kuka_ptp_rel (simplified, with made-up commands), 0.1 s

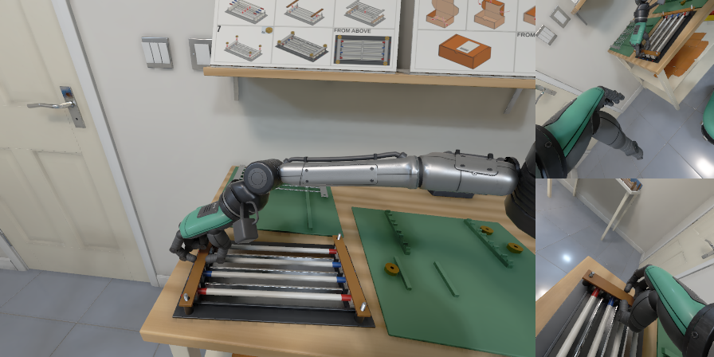R joints 120 25 -109 93 121 -38 -28, 521 77 850, 0 8 -100, 14 99 8, 7, tips 17 31 106, 18 62 108, 7 45 63, -10 43 56, -22 42 51. L joints 111 126 -60 131 123 -83 -18, 304 387 1011, 0 1 -100, -86 50 1, 96, tips 15 12 123, 21 -106 124, 4 -106 125, -13 -107 122, -28 -104 102. Torso joints 141. Base. Head -6 14. Camera 214 -9 1202, 87 -10 -49, -10 -99 3

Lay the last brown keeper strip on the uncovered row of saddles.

R: GRIP(7.5)
R: SET_thumb({thumb_x -0.1, thumb_y -0.9, thumb_z 1.0})
R: SET_index({index_x 0.0, index_y 3.1, index_z 1.0})
